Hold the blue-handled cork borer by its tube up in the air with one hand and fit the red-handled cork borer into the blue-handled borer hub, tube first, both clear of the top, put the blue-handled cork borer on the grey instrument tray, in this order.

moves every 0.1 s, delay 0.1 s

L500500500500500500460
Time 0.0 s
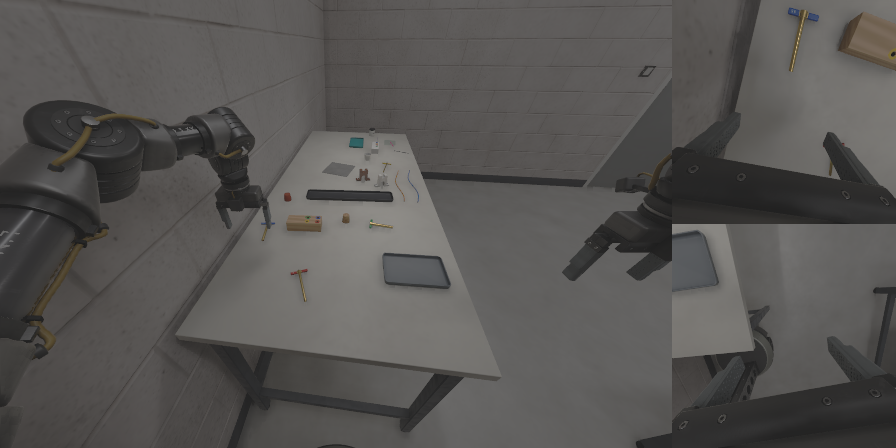C538 R620583315500600500600500501110e637499256 L433608382500600500600500501110e418528322

L501502505502500500460
L503505513505500500460
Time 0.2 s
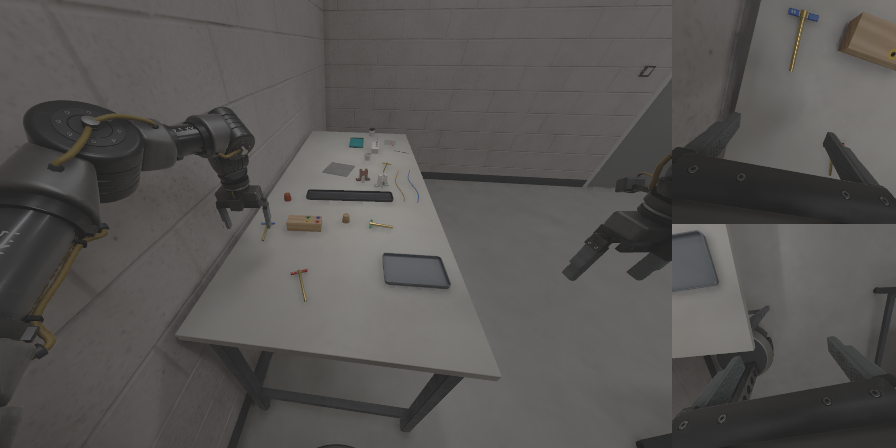C538 R620583315500600500600500501110e637499256 L433608382500600500600500501110e418528322

L507511527511500500460
L510516541516499500460
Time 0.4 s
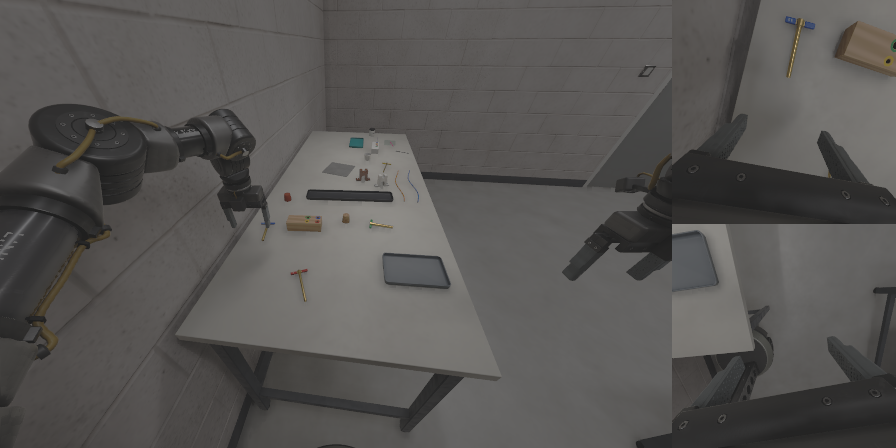C538 R620583315500600500600500501110e637499257 L434610388500600507600500501079e418531323

L509523545518499500460
L505528540516499500469
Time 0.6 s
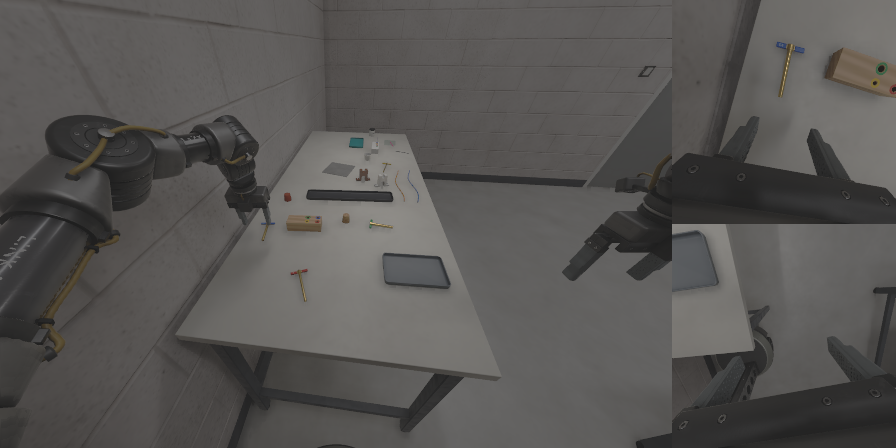C538 R620583315500600500600500501110e637499256 L436615397500598519600500502050e420535324

L497533527511499500500
L490536515
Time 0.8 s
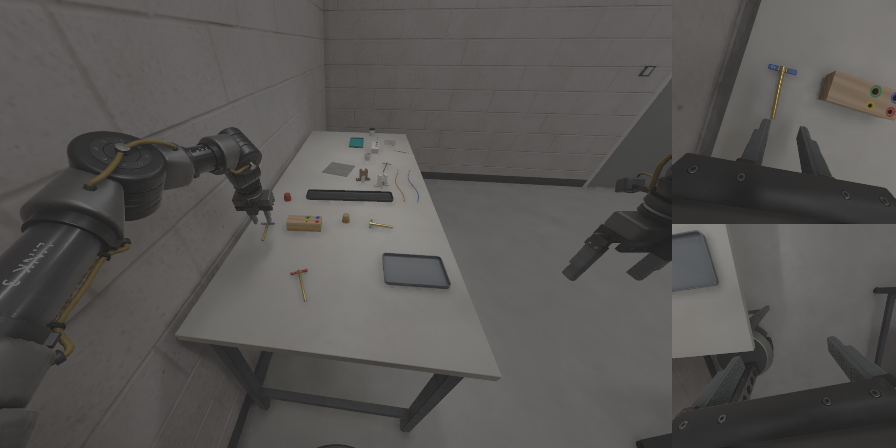C538 R620583315500600500600500501110e637499256 L436621403499596527600500502034e420541325

L487532506503500500500
L490523503
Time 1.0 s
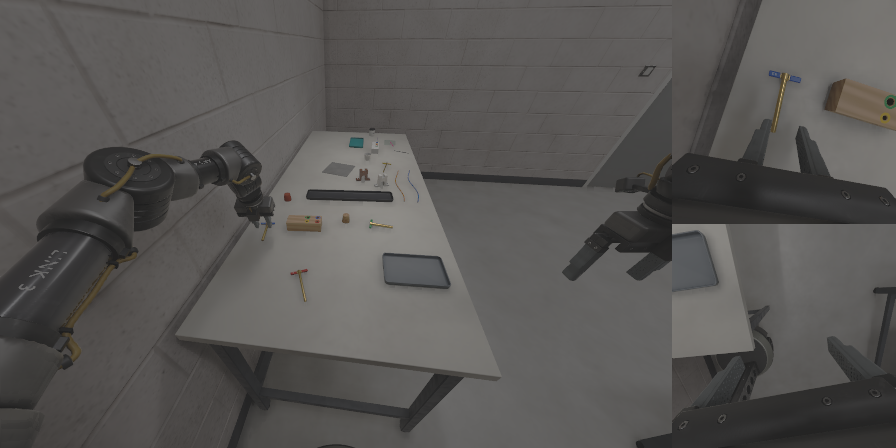C538 R620583315500600500600500501110e637499256 L434627404499596528600500502034e420544326

L494512501
L498505500
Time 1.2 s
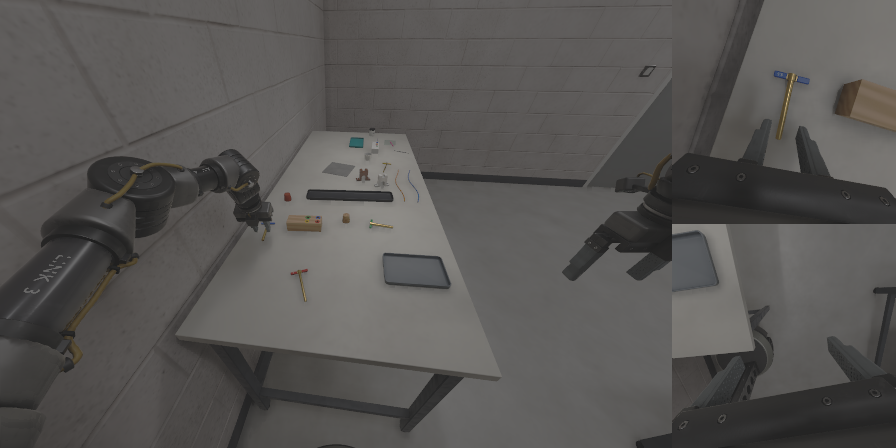C538 R620583315500600500600500501110e637499256 L432631405499596529600500502034e418548326

hold
hold
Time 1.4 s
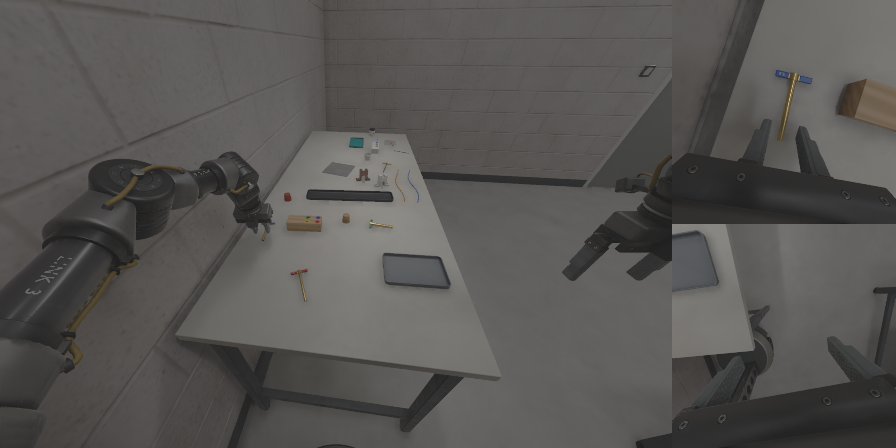C538 R620583315500600500600500501110e637499256 L432632405499595530600500502034e418548326

hold
L500504500
L500508500
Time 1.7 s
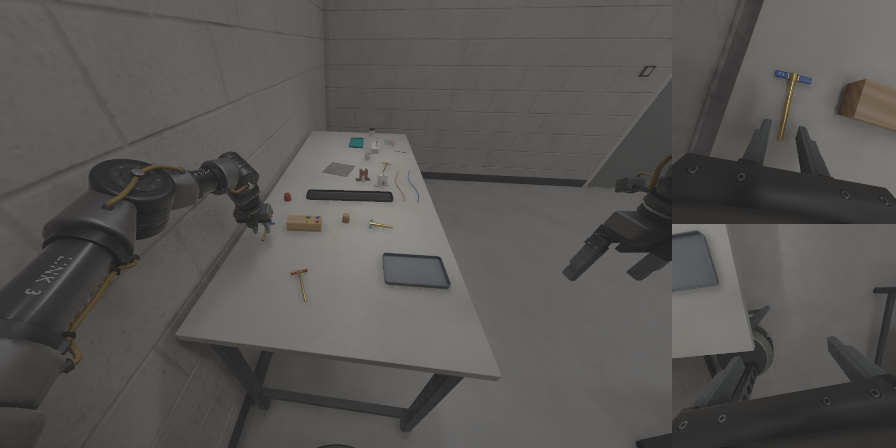C538 R620583315500600500600500501110e637499256 L432632405499595530600500502034e418549326

L500513500
L499515500
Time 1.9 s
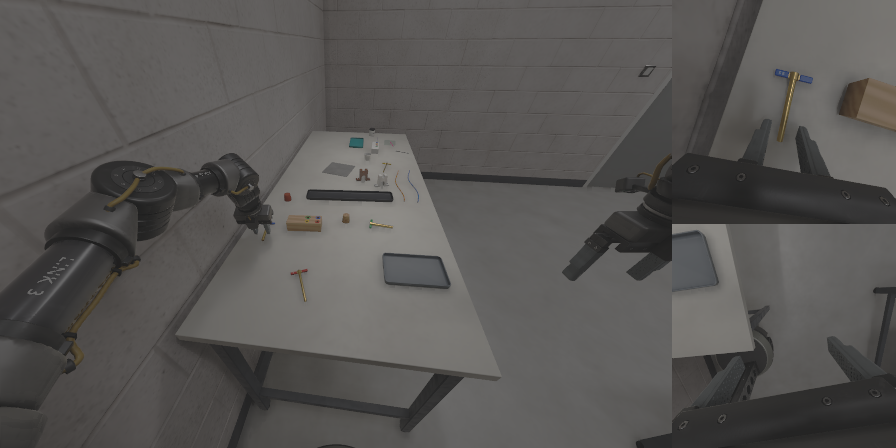C538 R620583315500600500600500501110e637499256 L432634405499595530600500502034e418550326

L500513499
L500508500
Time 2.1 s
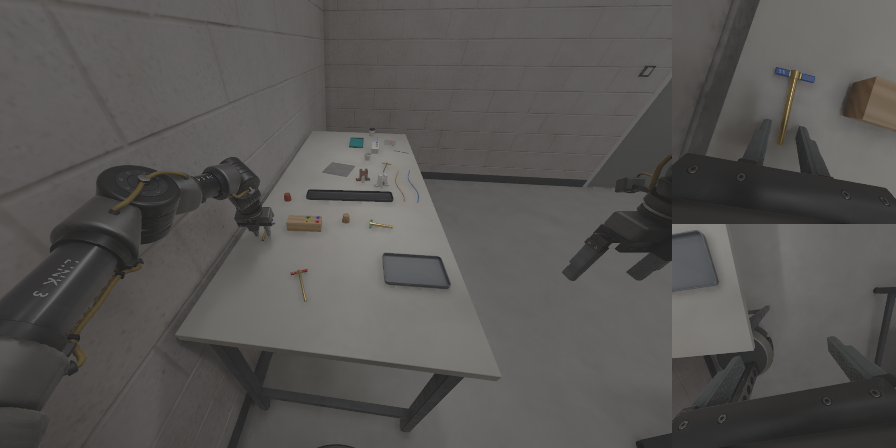C538 R620583315500600500600500501110e637499256 L432636405499596530600500502034e418552326

hold
hold
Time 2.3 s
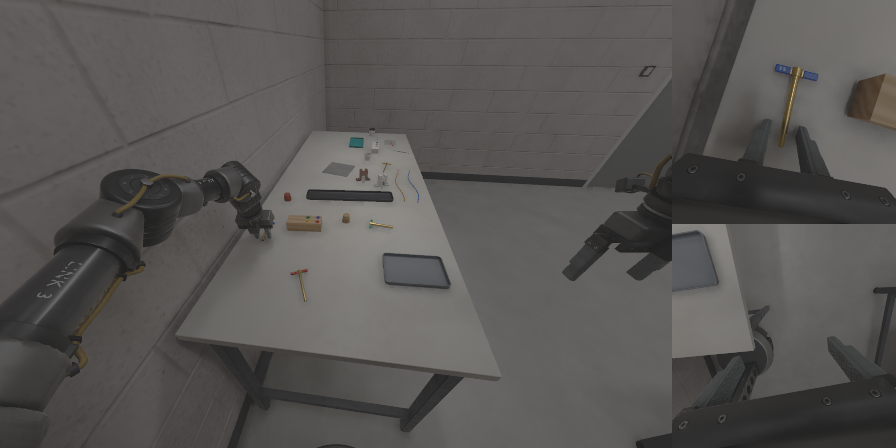C538 R620583315500600500600500501110e637499256 L432638405499596530600500502034e419553326

hold
L500501500500500500466
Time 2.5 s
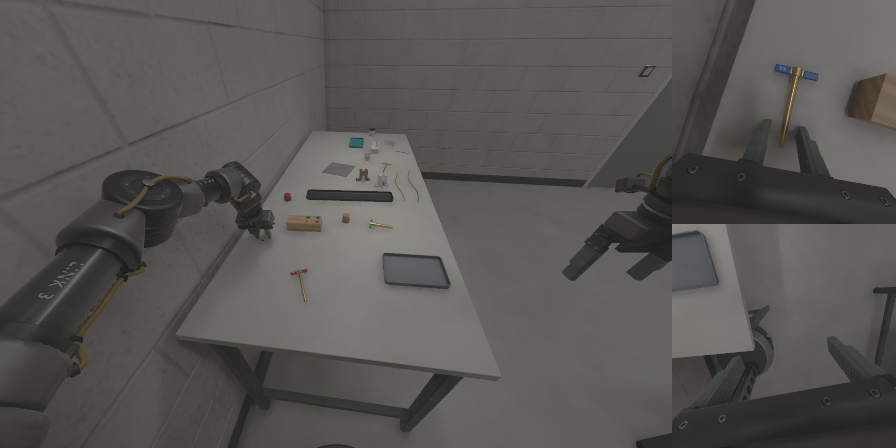C538 R620583315500600500600500501110e637499257 L432638405499595530600500502034e419553326

hold
hold
hold
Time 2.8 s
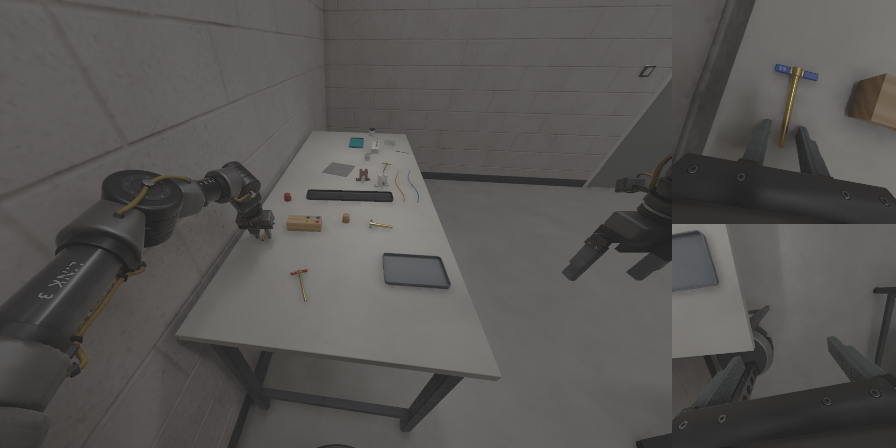C538 R620583315500600500600500501110e637499257 L432638405499595530600500502031e419553326

hold
hold
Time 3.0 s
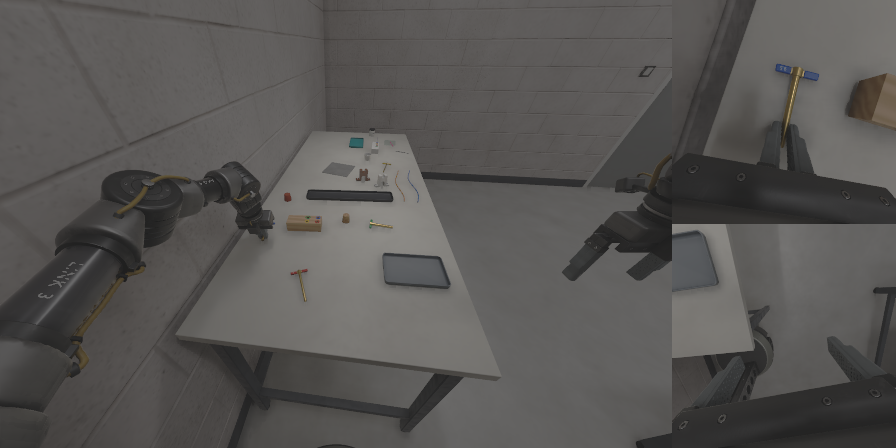C538 R620583315500600500600500501110e637499257 L432638405499595530600500502009e418553326

hold
hold
L500494500
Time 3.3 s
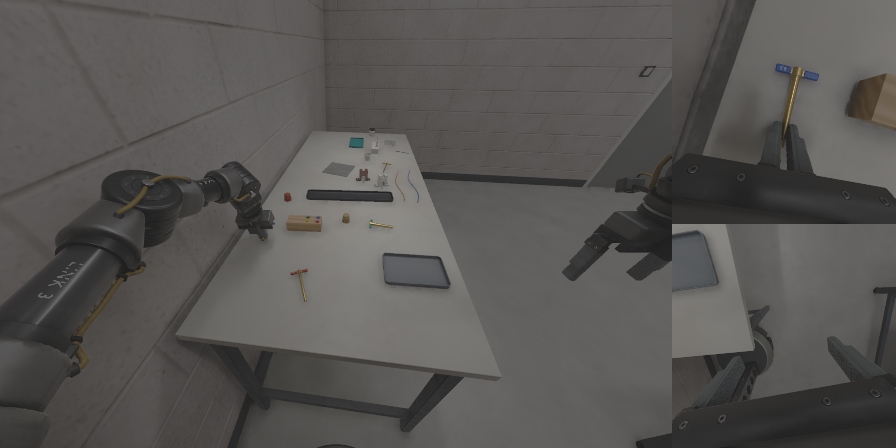C538 R620583315500600500600500501110e637499257 L432638405499595530600500502009e418553326

L500486499
L500471499
